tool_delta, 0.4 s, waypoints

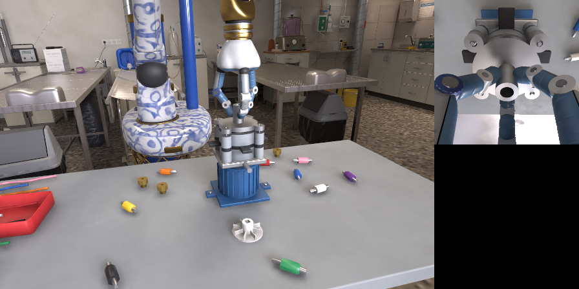R 42 152 599, -1 100 0, 95 1 -30, 17, tips 0 -16 147, 13 9 146, -15 9 146. Base. Camera 1160, -1 36 93, 100 3 0

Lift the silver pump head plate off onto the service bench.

R465475465500500498485t500522487i476485482m525485483 B500500500
